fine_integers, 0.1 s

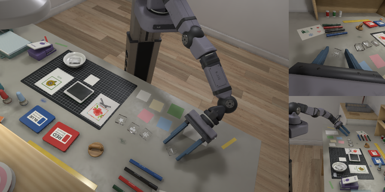R 695 -102 21, 27 -79 -56, -95 -33 0, 68. Camera 930 -377 696, -58 27 -77, 26 96 13
69541,-10232,2090,19336,-13746,10293,6804

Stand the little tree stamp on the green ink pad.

69537,-10226,2077,19337,-13745,10288,2804
